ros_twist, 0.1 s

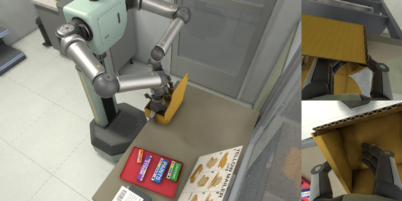R 495 -138 861, 0 -1 -100, 14 99 -1, 52, tips 0 -35 145, 23 33 147, 0 34 147, -23 34 147. L 485 43 874, 51 -2 -86, -7 100 -7, 24, tips 0 24 143, 23 -19 146, 0 -17 146, -23 -15 146. Base. Camera 888 -810 1934, -35 54 -77, 86 52 -3

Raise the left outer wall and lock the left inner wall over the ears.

right_twist: {linear: {x: 0.000, y: 0.000, z: 0.000}, angular: {x: 0.00, y: 0.00, z: 0.00}}
right_gripper: {position: 0.055}
right_thumb: {thumb_x: 0.000, thumb_y: 0.000, thumb_z: 0.000}
right_index: {index_x: 0.000, index_y: 0.000, index_z: 0.000}
right_middle: {middle_x: 0.000, middle_y: 0.000, middle_z: 0.000}
right_ring: {ring_x: 0.000, ring_y: 0.000, ring_z: 0.000}
left_twist: {linear: {x: 0.000, y: 0.000, z: 0.000}, angular: {x: 0.00, y: 0.00, z: 0.00}}
left_gripper: {position: 0.006}
left_thumb: {thumb_x: 0.000, thumb_y: -0.017, thumb_z: -0.002}
left_index: {index_x: 0.000, index_y: 0.021, index_z: 0.001}
left_middle: {middle_x: 0.000, middle_y: 0.019, middle_z: 0.002}
left_ring: {ring_x: 0.000, ring_y: 0.027, ring_z: -0.002}
cmd_vel: {linear: {x: 0.000, y: 0.000}, angular: {z: 0.00}}
